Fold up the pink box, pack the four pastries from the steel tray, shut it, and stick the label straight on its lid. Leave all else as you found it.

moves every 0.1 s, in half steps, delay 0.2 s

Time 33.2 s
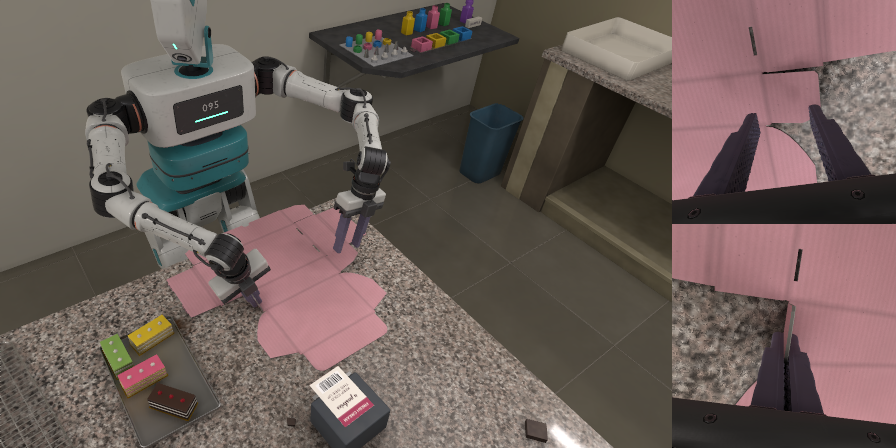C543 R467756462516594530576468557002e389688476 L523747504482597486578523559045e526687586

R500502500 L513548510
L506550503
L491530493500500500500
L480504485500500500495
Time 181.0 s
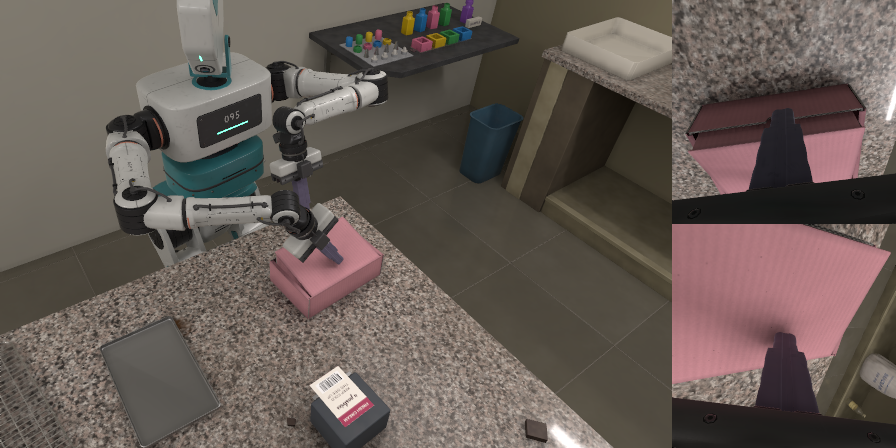C543 R516736483547584526561448560000e410682458 L496730513518596479576500565000e535669580

R467504534e478486495 L540474505497502506500
R484524518 L545476498497502508500
R493532509 L546482490494502511500
R497528504 L543486481494502513500
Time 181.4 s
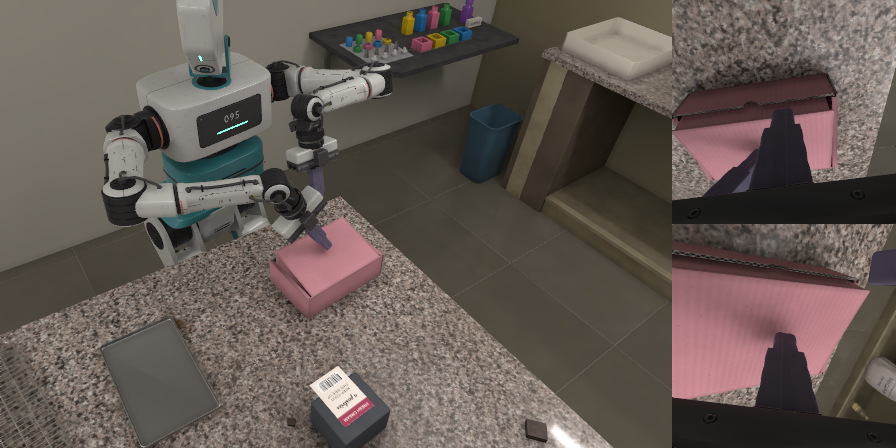C543 R509734491546586523561451562000e406676457 L504723516515596477577503564000e539668589

R498530502 L540492475494504515500
R500526500 L538494471492504515500
R500518500 L540494469492504515500
R500510500 L540492469492504517500
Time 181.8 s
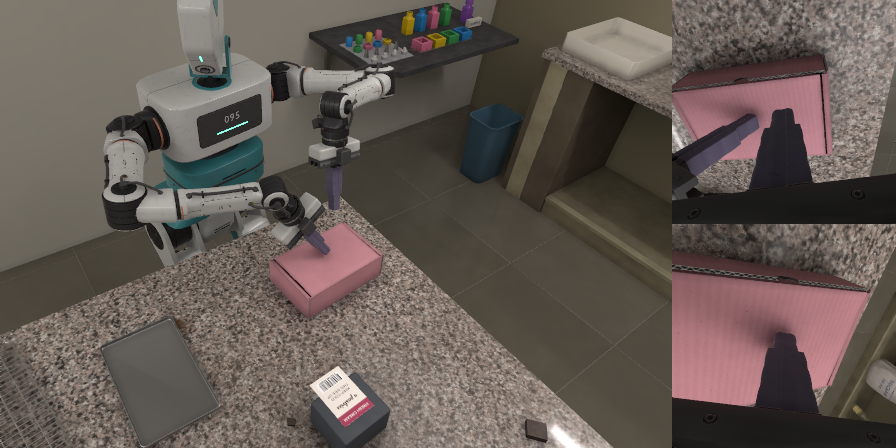C543 R509741492546586523561451562000e405679457 L515720510502596472577516561000e542673596

R500510500 L538494471492504517500e505514509
R500510500 L538496473492502515500e503510506
R500510500 L529496478494502511500
R500506500 L520496484497502508500
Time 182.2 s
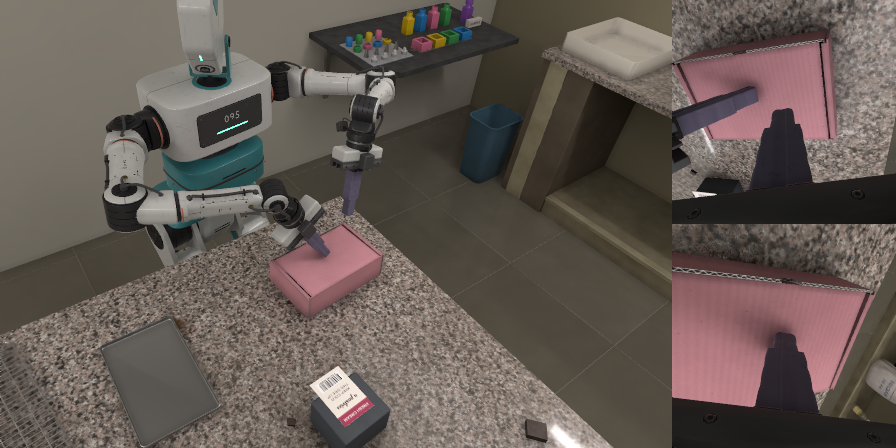C543 R509741492546586523561450562000e405679456 L523719504489594467576530558000e543676597

R500492500 L511498491497500504500
R500472498498498500510
R498450484490492501507
R492442465480486501510
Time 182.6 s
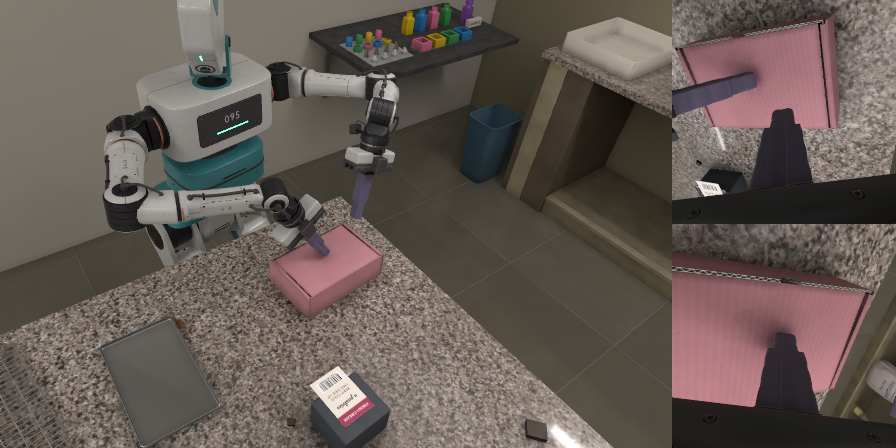C543 R508740492546586523561451562000e405679457 L526718502484593466575534557000e543677597

R494458455474480501500
R493482449471478502504
R493494449469478502500e501478504
R493496447469478502516
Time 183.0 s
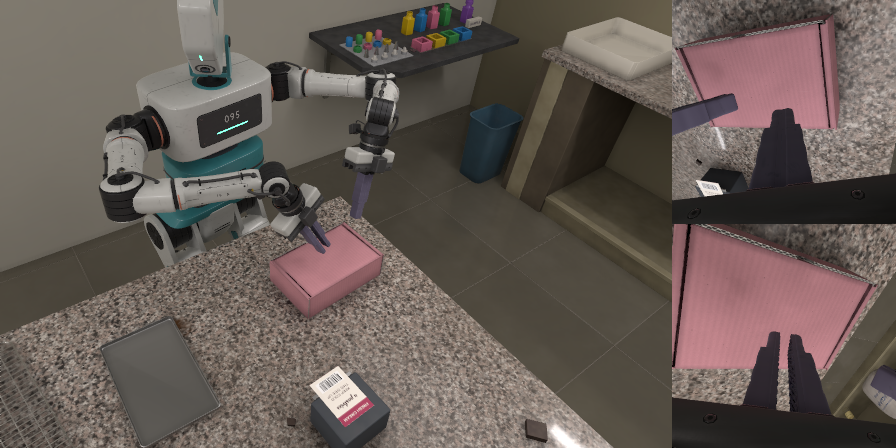C543 R507730484543589515553462576007e405674457 L526718502485593466575534557000e543677597

R491498448469478502500
R493500449469478502505
R493500447469480502500
R493498447469480502505
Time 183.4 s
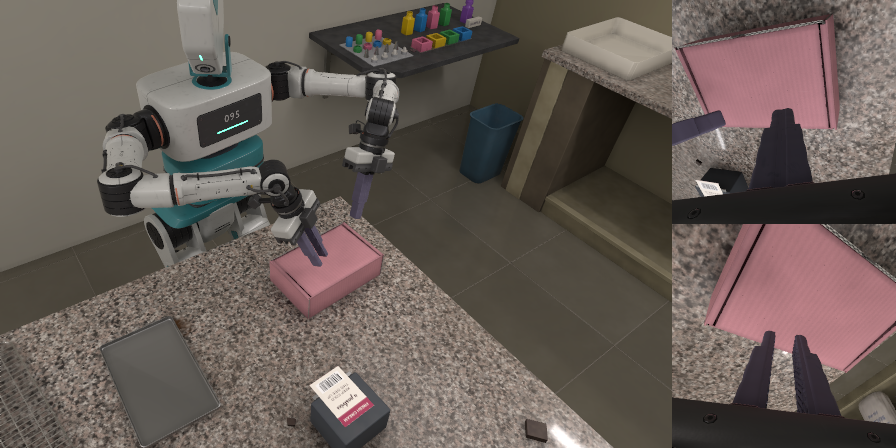C543 R505730471540592499537485592025e404670458 L526718502485593466575533557000e543677597

R493498447469478502500
R493498447469478502505
R495498449469478502500e488488500
R495498449470478500505
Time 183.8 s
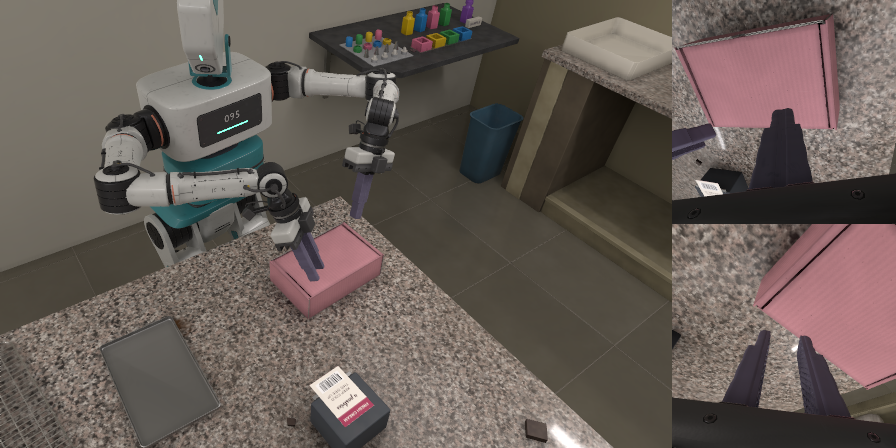C543 R503729461539591487523504597035e403669458 L526718502485593466575533557000e543677597

R495498449470478500500
R493500447469478502506
R495500449469478502500
R495500449471480502505
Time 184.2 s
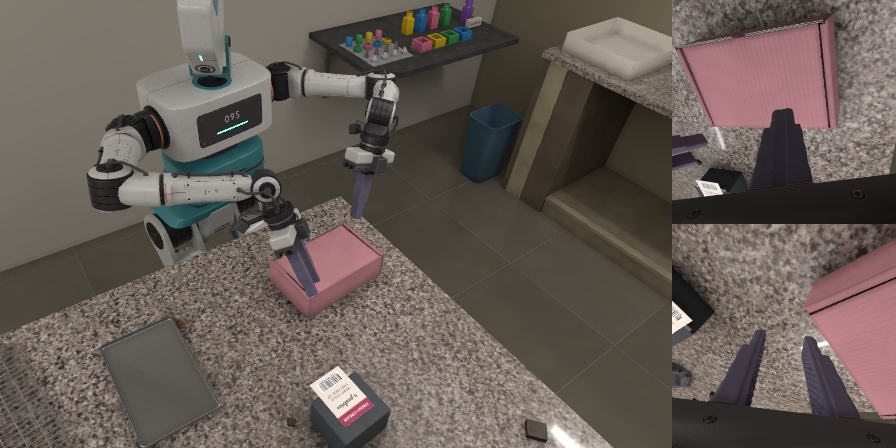C543 R502729448542586471504530595046e399668457 L526718502485593466575533557000e543677597

R495500449471480502500
R495500449469478502505
R494500451470478500500
R496500451470478500505
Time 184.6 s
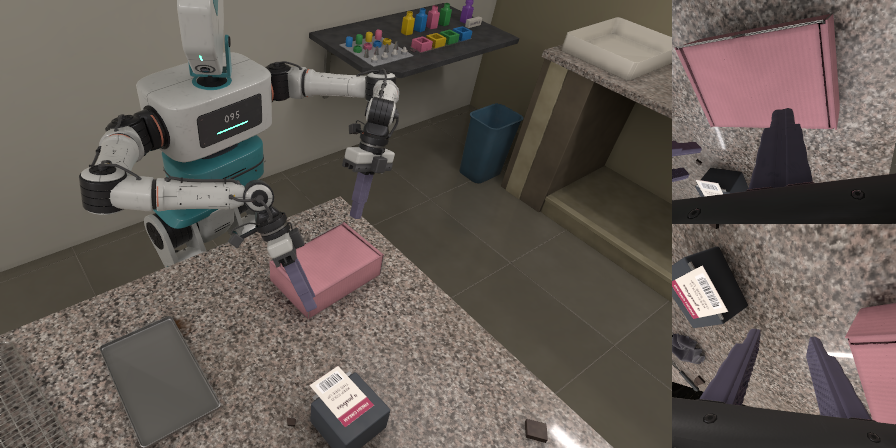C543 R501729438546580461490548587056e396668456 L526718502485593465575534557000e543677597

R495500449469478502500e478500497
R496500451469478502505
R496498451469478502500
R496502451471478502505
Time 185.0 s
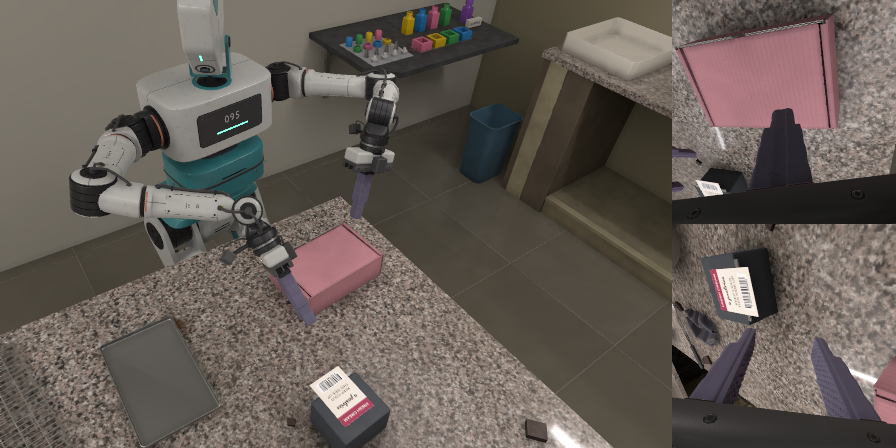C543 R500729427552570452476566571066e391669455 L526718502485593466575534557000e543677597

R494502451472478500500
R496502453470478500504
R496508457474482501500
R496514465478484501500
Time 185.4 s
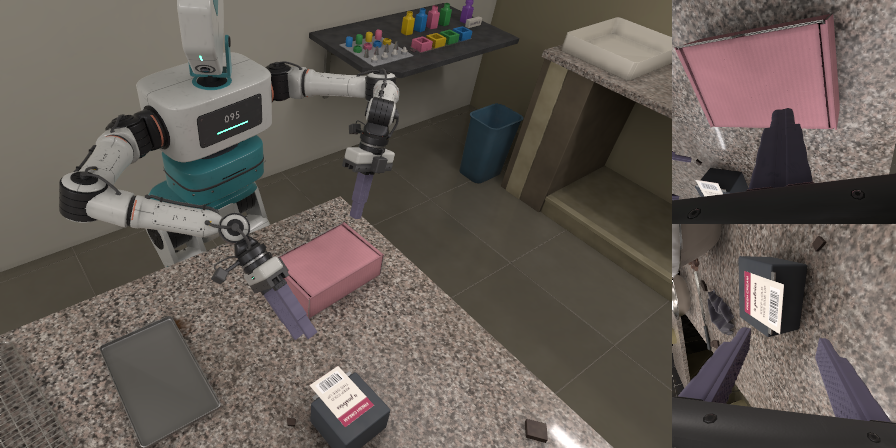C543 R499729416560560447464579549075e386672454 L526718502485593466575534557000e543677597

R499510480486490500500
hold
hold
hold
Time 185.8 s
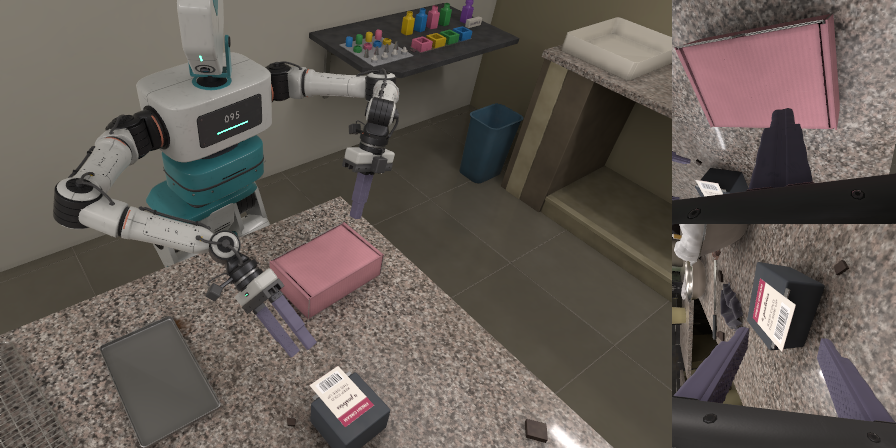C543 R498731410565553445459585534074e382676454 L526718502485593466575533557000e543677597

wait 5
R507512495491500489485
R513524490481500477470
R516532488477500473500
R520528486477498473460
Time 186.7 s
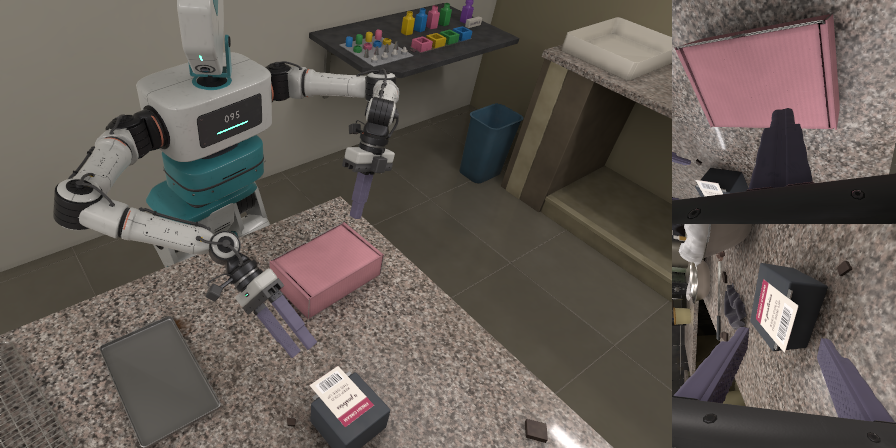C543 R499733409567547443464588530074e382682453 L526718502485593465575534557000e543677597

R529526476477498473476
R540524469477500473495e537580511
R545520467482500480500
R540510469488498486500
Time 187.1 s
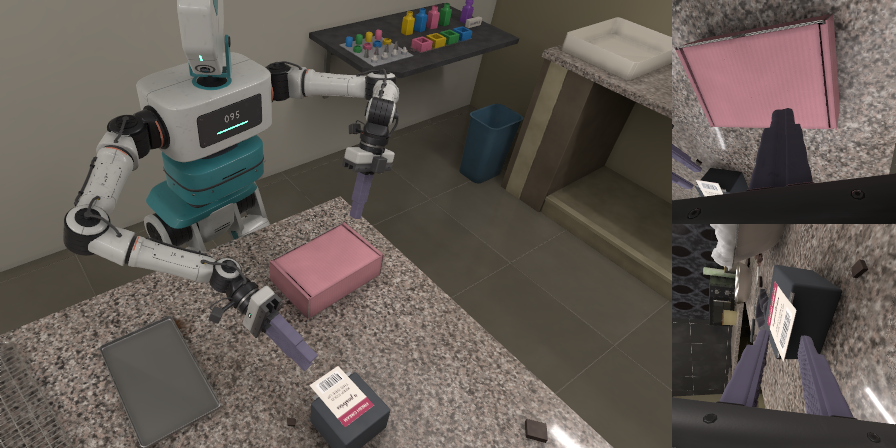C543 R504738406574525438481597516032e383696453 L526718502485593466575533557000e543677597

R523502481
R507500493498500498500
hold
R500500500500500500470
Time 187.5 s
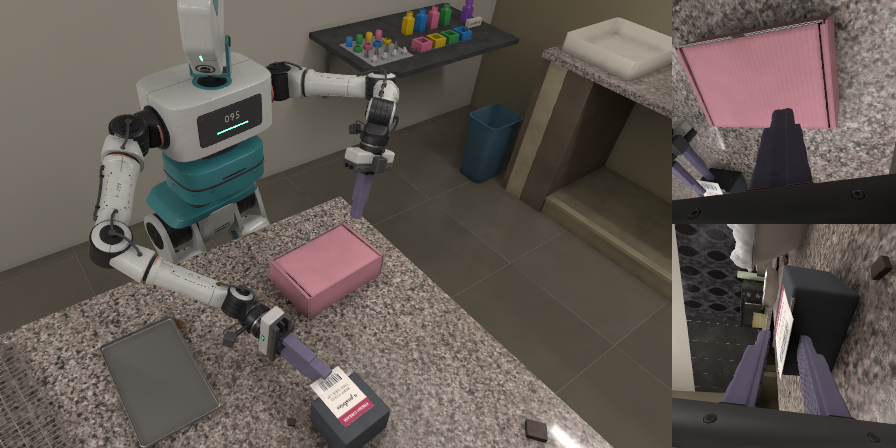C543 R511742399577511437491599507030e391706456 L526718502485593466575533557000e543677597

hold
hold
hold
hold
hold
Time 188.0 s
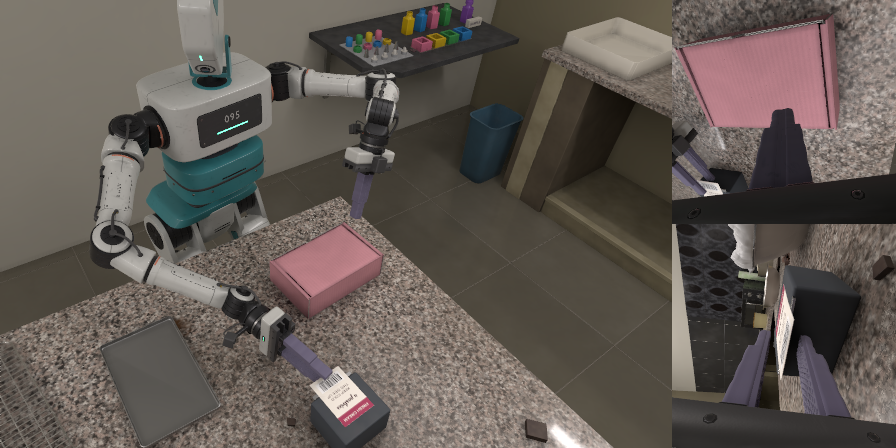C543 R511741399577511437492599507020e391707456 L526718502485593466575533557000e543677597

hold
hold
R493464505500500502500
R486428512501500504500
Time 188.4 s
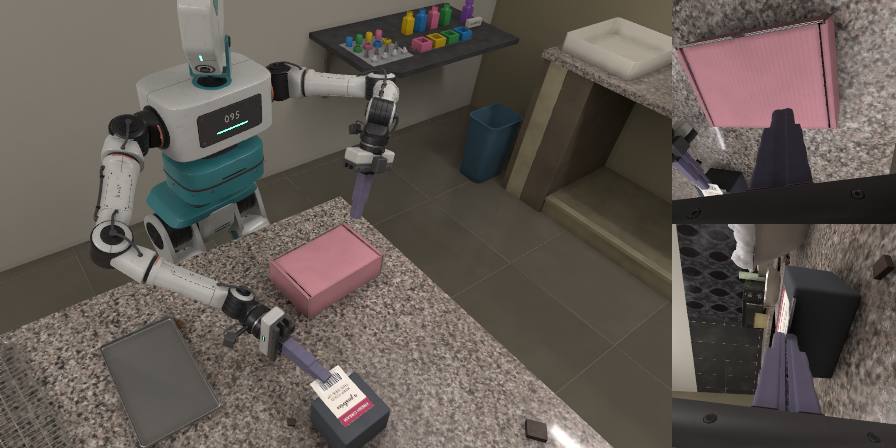C543 R511741399577511437492599507000e391707456 L526718502485593466575533557000e543677597

R473416523505500509500
R469428524507500509500e459426489
R482460518503500506500e474450495
R495486505e492484499
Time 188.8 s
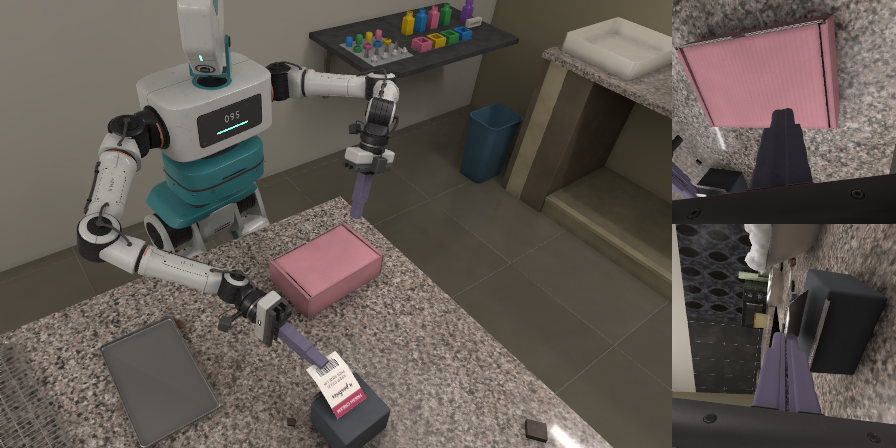C543 R507727403576515437489599510000e383694453 L526718502485593465575534557000e543677597

R500500500
hold
R500500500
hold
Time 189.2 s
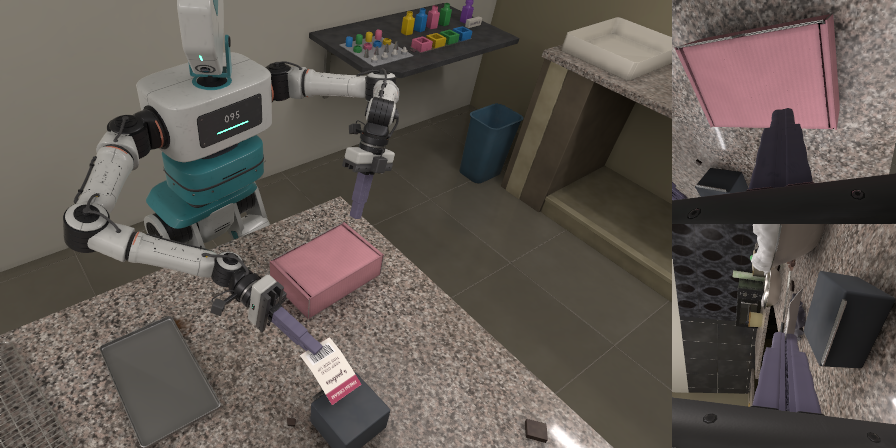C543 R506724404576517437486598511000e383692453 L526718502485593466575534557000e543677597

R501488520502500500500
R501470555506500503500
R499466583507500505500
R501478599507500507500
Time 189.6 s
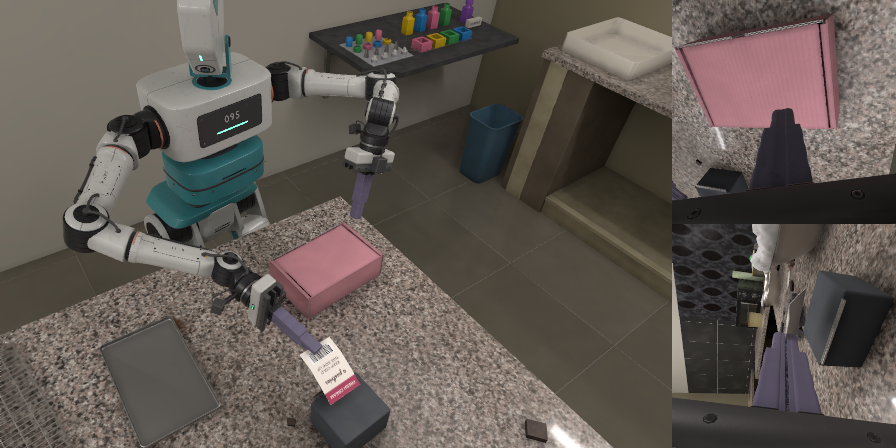C543 R506722407576518437486598512000e382689453 L526718502485593466575533557000e543677597

R500492605507500507500
R502496607507500505500e528482502
R502496609507500505500
R500496609507500507500
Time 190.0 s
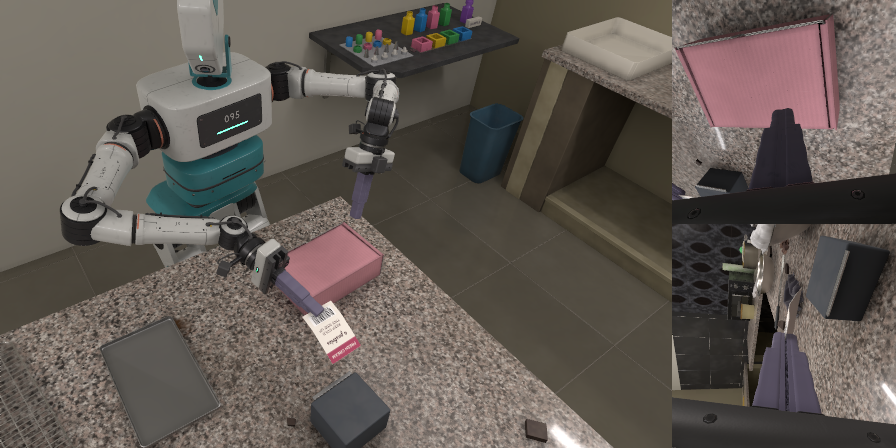C543 R506718429575525439482597517000e385685453 L526718502485593466575533557000e543677597

R500498609509500507500
R502500609509500505500
R502500607507500505500e567488513
R502500607507500507500e574484518
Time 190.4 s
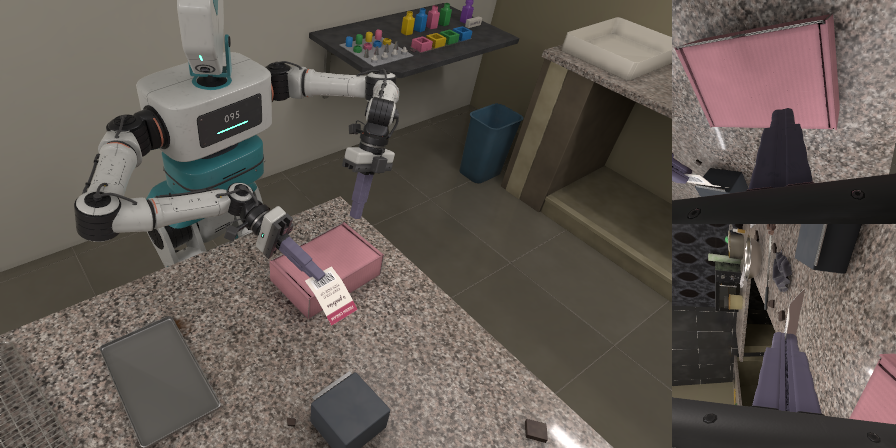C543 R506717450574531440478595522000e392683453 L526718502485593466575533557000e543677597

R502500609509500507500e583488527
R500500609509500507500
R499506597507500505500
R500514575506500503500
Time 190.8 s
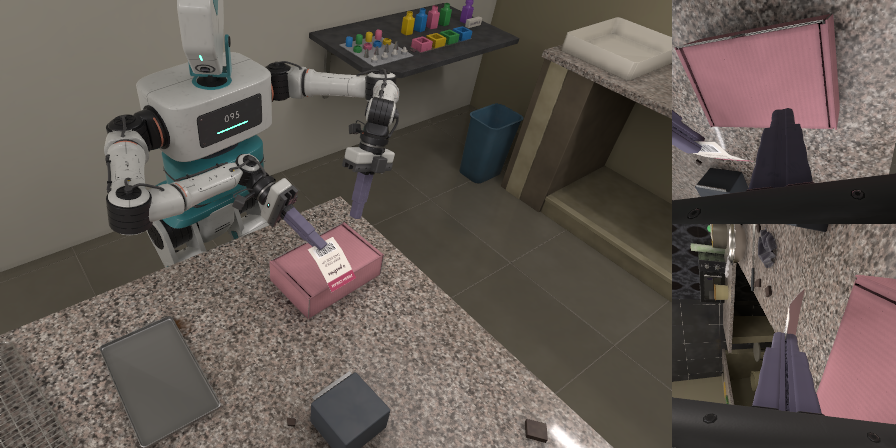C543 R506717474572538443474592528000e408681457 L526718502485593466575533557000e543677597

R502516547504500503500
R501508520
hold
hold
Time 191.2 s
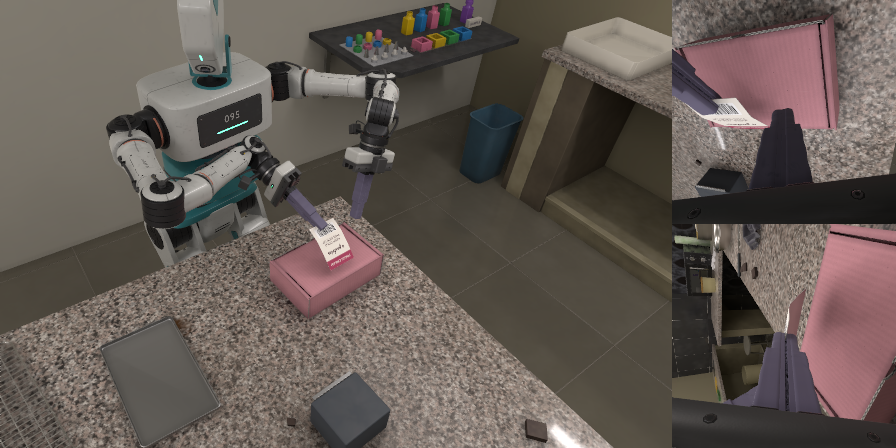C543 R507719492571543444471590532000e422682464 L526718502485593466575533557000e543677597

hold
R502516500 L494506481
R502530500 L489514462
R500534500 L486518454500502500500
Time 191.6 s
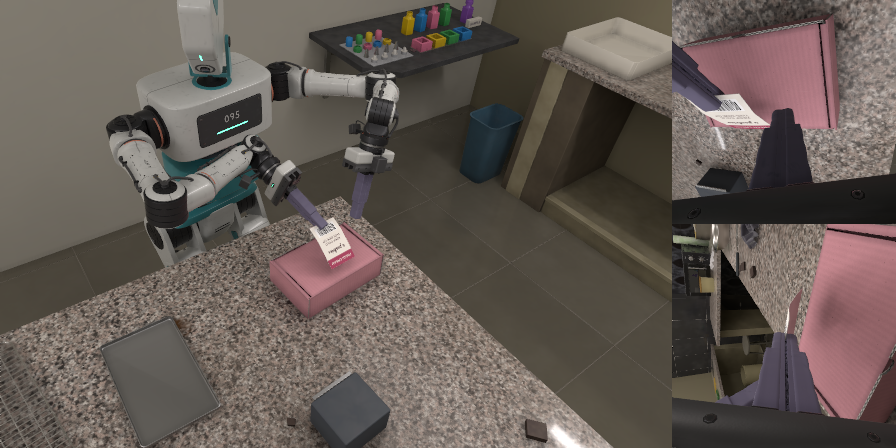C543 R506720492571543444471590532000e422682464 L526718502485593466575533557000e543677597

R498532502 L488518456
R493530509 L487520458
R488528515e511508508 L485524460
R488528515e511508508 L485528462
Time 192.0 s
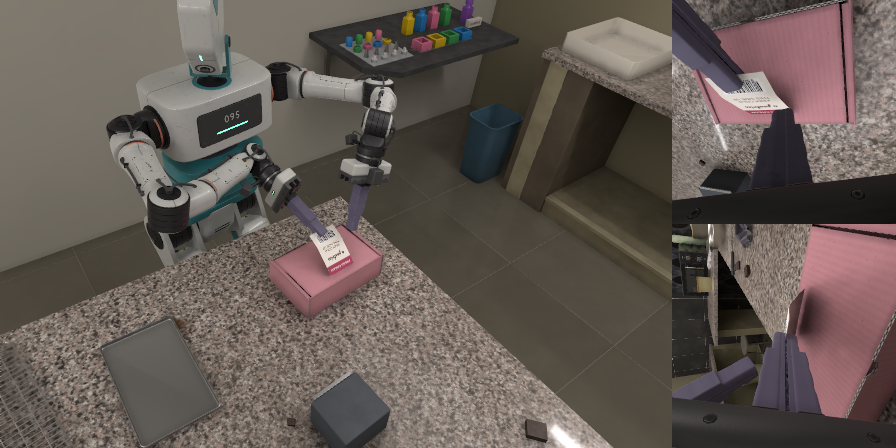C543 R506727492571543444471590532000e424688464 L523722492484593466576534556000e540679586

R491526511 L486530466e488510470
R493526507 L486532468e489506476
R495522505 L486534470
R496520503 L485542474
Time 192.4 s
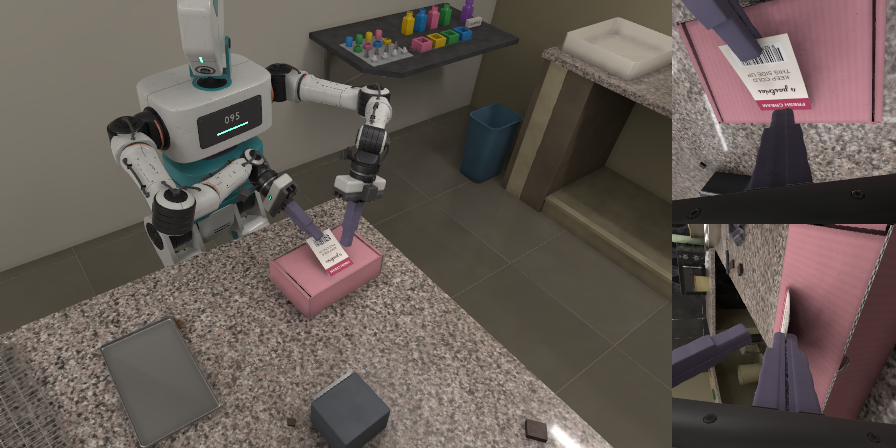C543 R504733495571543444471590532000e426689466 L519728484484593466575534556000e537681579

R500512502 L487538478
R500506500 L492534487
R500502500 L499528496
L500522500
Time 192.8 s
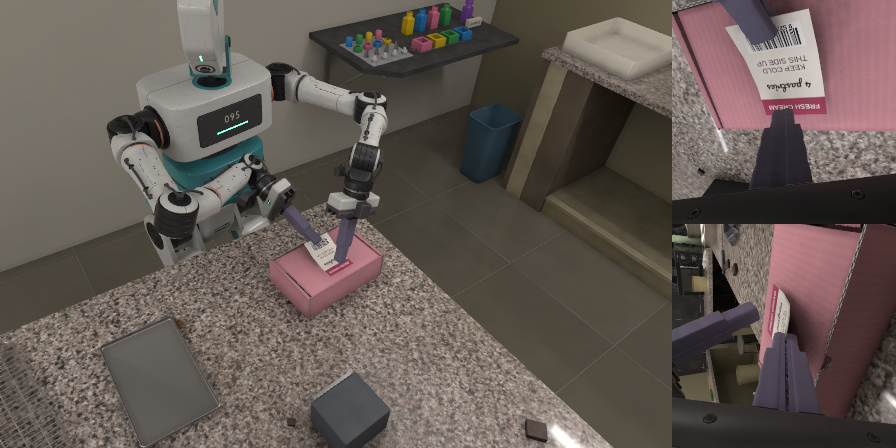C543 R503737496571543444471590532000e426691466 L517736479484593466575534556000e535684576

R500500500500502500513 L500518500
L500512500
hold
hold
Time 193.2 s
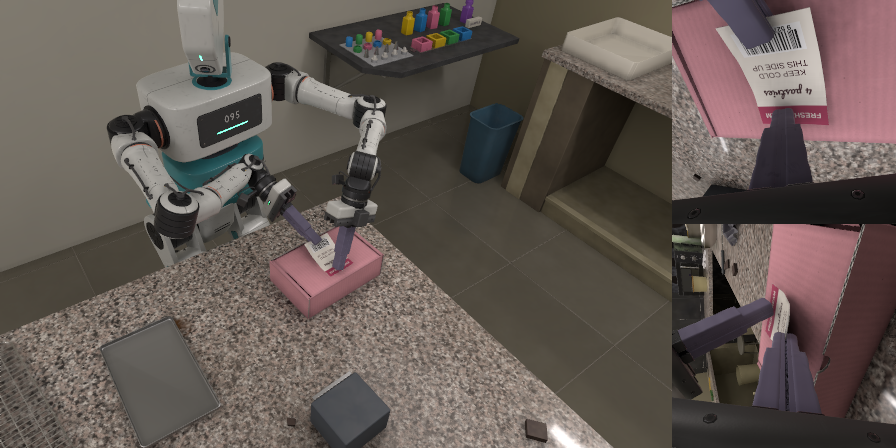C543 R503737496571543444471590533000e426692466 L516741478484592465575534556000e535687576

hold
hold
hold
hold
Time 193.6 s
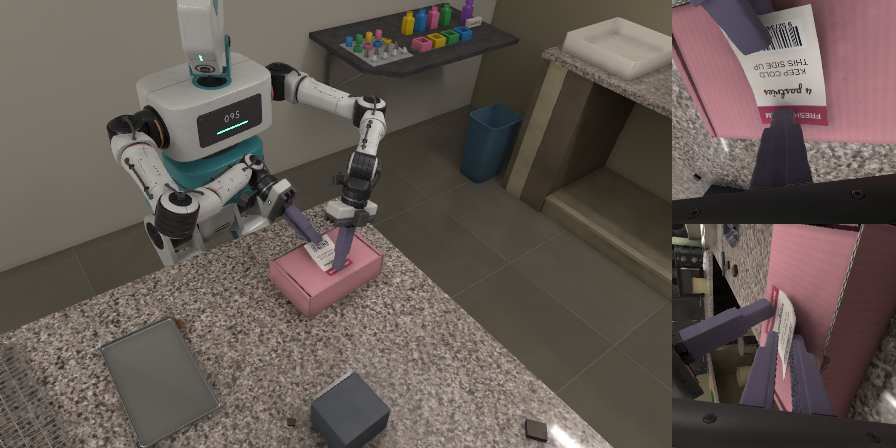C543 R503737496571543444471590533013e426692466 L516741478484592465575534556000e535687576

R478486513
R457474523500504500500
R450474496496516497500
R452480464494528497505e513474506 L500506502
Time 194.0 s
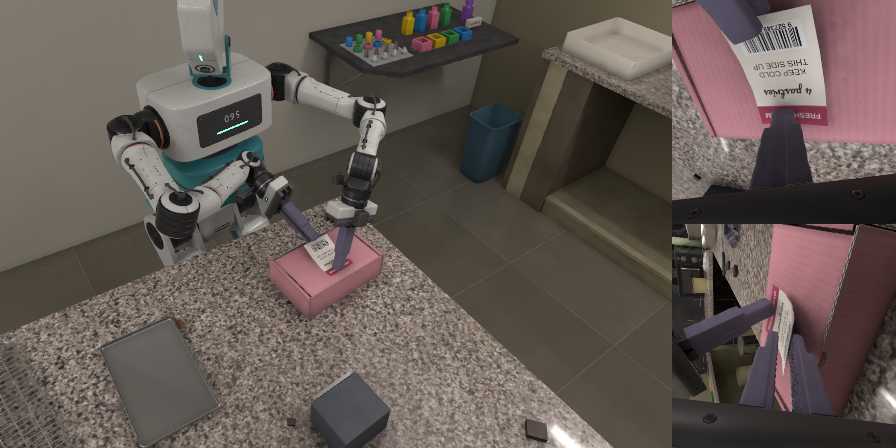C543 R500735498570543444471590533013e426692466 L516741478484592465575534556000e535687576

R452484449494532497500e525406521 L493492509
R450482449492534497516e533370539 L486478518
R444480450490536497500e532376551 L474484531
R440480452492536497515e522398551 L467502540
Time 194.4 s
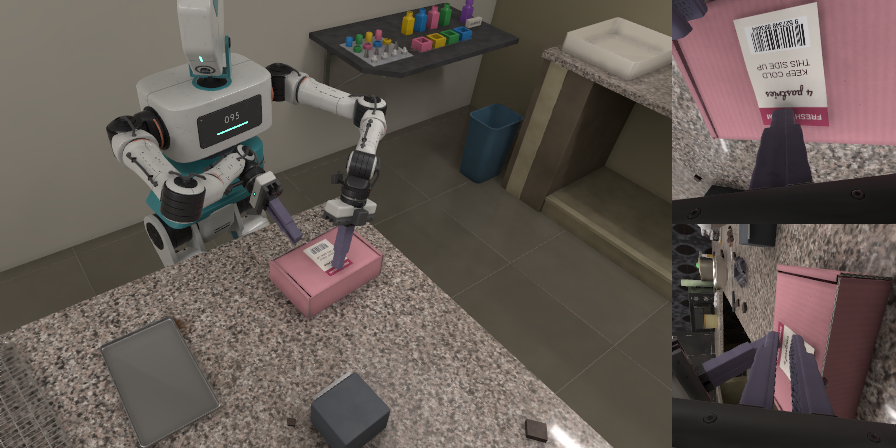C543 R489730491559539430480592534014e430683469 L515740479484593466575534556000e535686576

R438480452492536499500e511422542 L476520527
R440480450494534499509e500438532 L493526509
R455478446496522499500e479434519 L500518502
R469474442498510500509e458426511 L500508502
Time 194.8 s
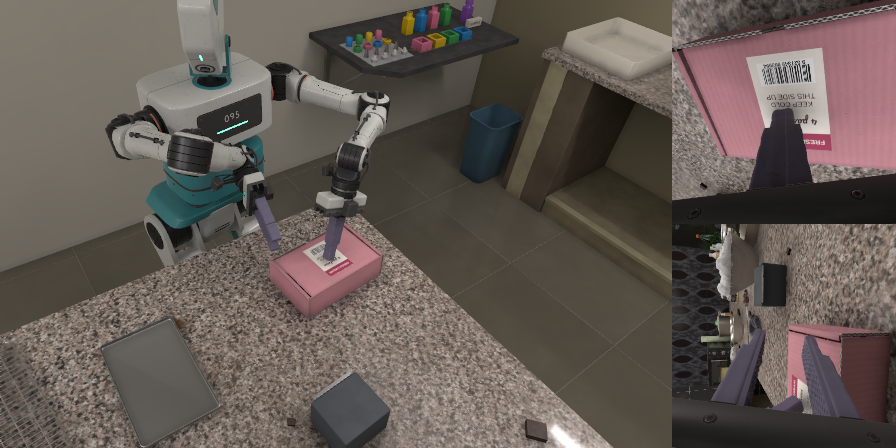C543 R475725479538532413492595531049e434657480 L510741486485592465575534556000e538687582

R478472439e446424509 L493494507
R480472439500502502508e437434500 L486478518
R482470439e431454485 L474482531
R482470439502502500509e424468476 L465502538
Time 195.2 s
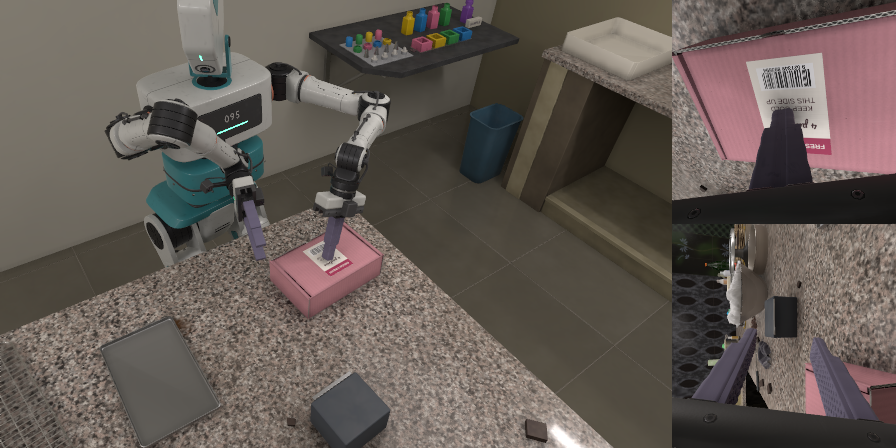C543 R470720468535531411493595530066e427645482 L509740487485593465575534556000e538686582

R482472439 L476520527
R481472441500500500505 L492526511
R484476450e431496473 L500518502
R489482462e442510468 L500506500502500500510
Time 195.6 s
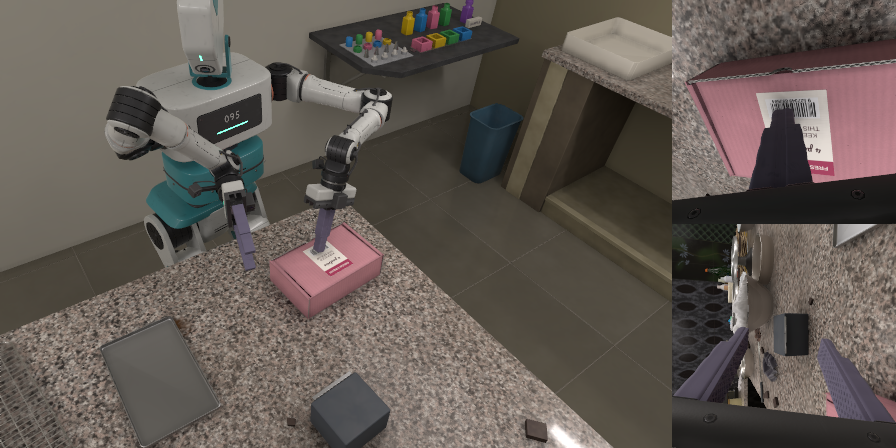C543 R465714454534532411493595531080e410637478 L504741493485593465575534556000e540686586

R493490477e464512479 L506470503502500500509
R499496492 L513428506500500500534
L530404514e504454517
L545408524500502500540e505452525
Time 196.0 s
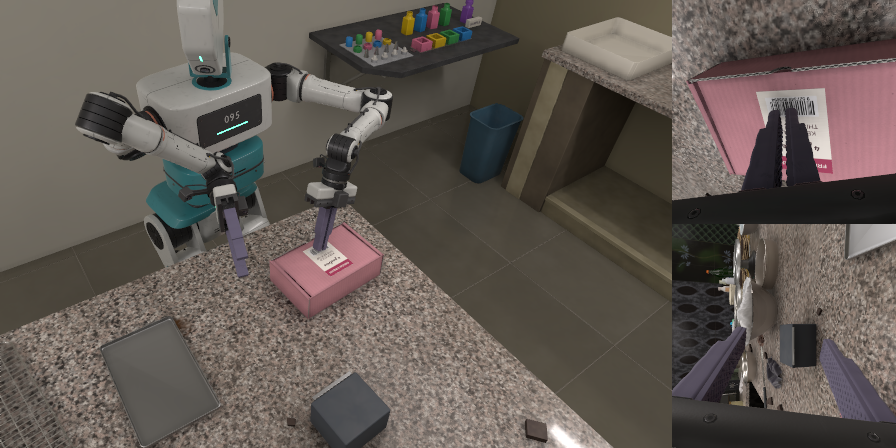C543 R463710447534532411493595531080e398637472 L505734494485593465575534557010e540683587

L555414527502502500540
L555418529502500500540
L549426527500500500532
L540436521500500500500
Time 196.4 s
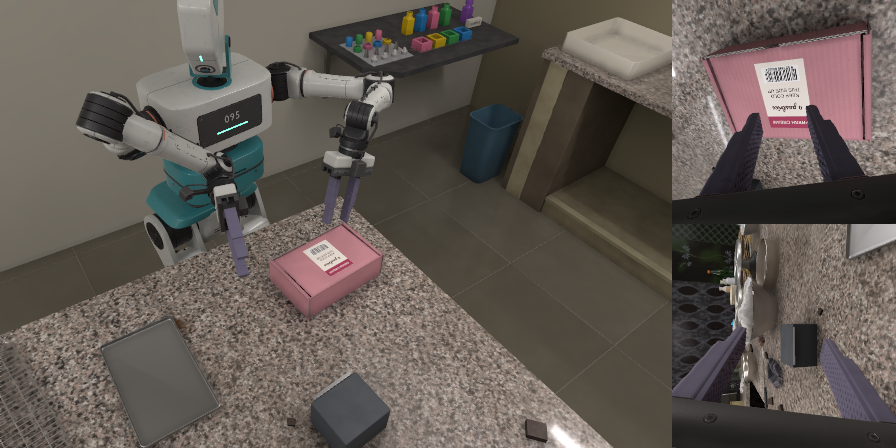C543 R463710447534532411493595531080e398637473 L515717499484593466576534556050e541676592

L525462511
hold
hold
L500500500
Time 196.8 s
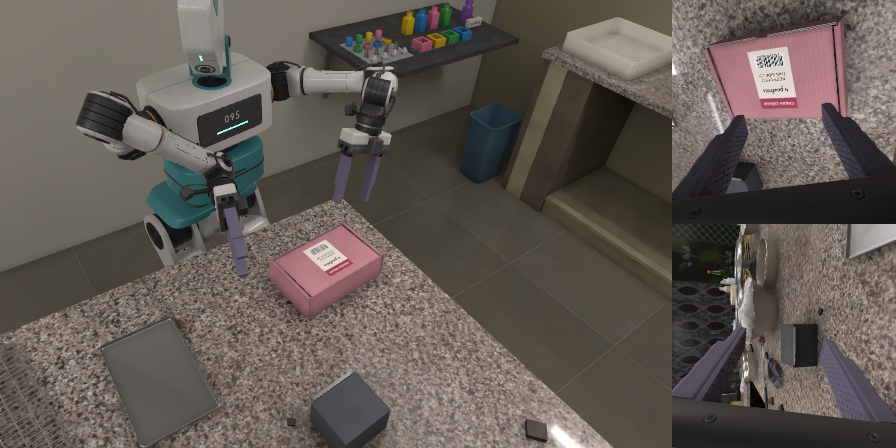C543 R463710447534532411493595531080e398637473 L522706502484593466576534556080e541671595

hold
hold
hold
hold
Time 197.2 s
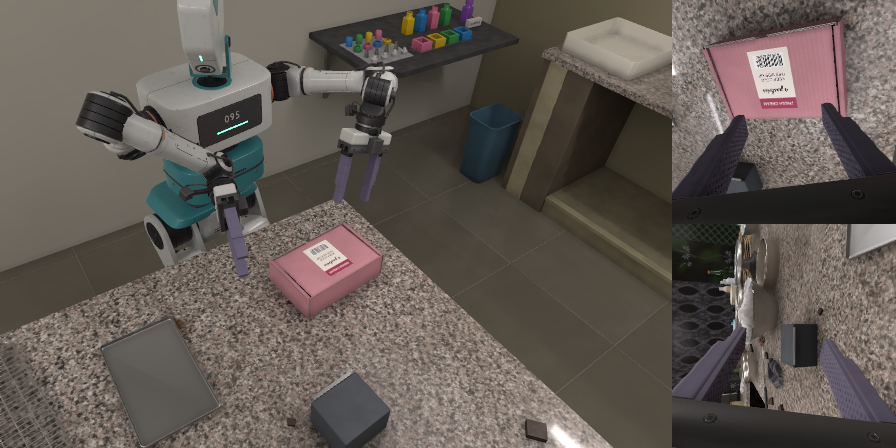C543 R463710447534532411493595531080e398637473 L522706502484593466576533556080e541671595

hold
hold
hold
hold
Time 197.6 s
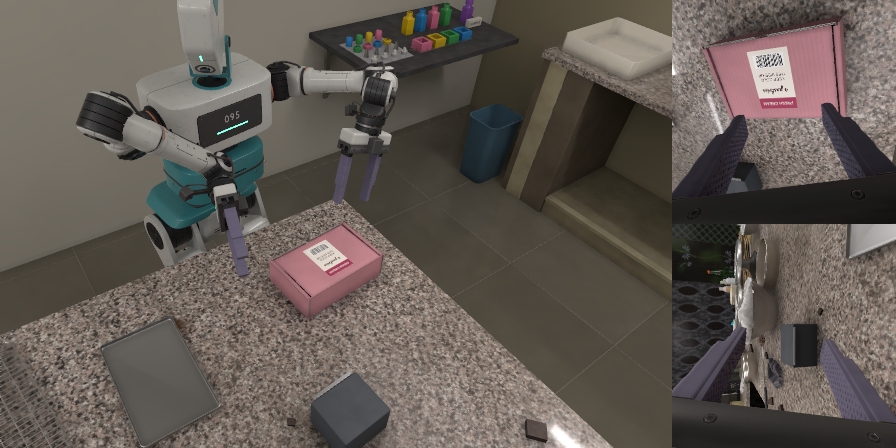C543 R463710447534532411493595531080e398637473 L522706502485593466576533556080e541671595

done
